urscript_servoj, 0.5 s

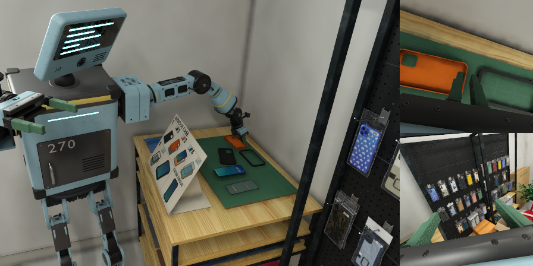R joints 83 32 -23 128 -124 75 33, 451 -103 567, 74 67 -7, 67 -74 -3, 110. L joints 6 104 -84 60 9 18 -14, 47 909 57, 6 44 -90, 99 -14 0, 15. Torso joints 501. Base. Camera 1180 -206 884, -73 52 -45, 55 83 6
servoj([1.4429, 0.5517, -0.4040, 2.2317, -2.1586, 1.3088, 0.5835]) # right
rq_move(0) # right
servoj([0.0978, 1.8115, -1.4601, 1.0394, 0.1490, 0.3198, -0.2508]) # left
rq_move(221) # left
set_torso([0.501])
set_base([0.000, 0.000, 0.0000])

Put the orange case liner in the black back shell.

servoj([1.4422, 0.5528, -0.4028, 2.2317, -2.1574, 1.3081, 0.5828]) # right
servoj([0.1009, 1.7448, -1.4535, 0.9797, 0.1410, 0.3128, -0.2620]) # left
set_base([0.000, 0.000, -0.0001])
